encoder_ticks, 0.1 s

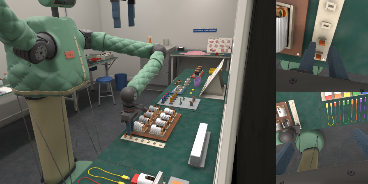R joints -19 132 31 105 129 -85 32, 675 -401 615, 0 0 -100, 0 -100 0, 110. L joints 81 13 -107 108 -106 75 -86, 569 -149 53, 0 0 -100, -9 -100 0, 24. Torso joints 737. Camera 958 -1064 624, -33 89 -33, 94 34 -3
1832,3547,2398,3244,3514,1083,2408,110,2965,2200,825,3281,843,2897,1066,24,737

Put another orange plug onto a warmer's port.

1832,3547,2398,3244,3514,1083,2408,110,2960,2198,822,3276,838,2893,1065,24,737
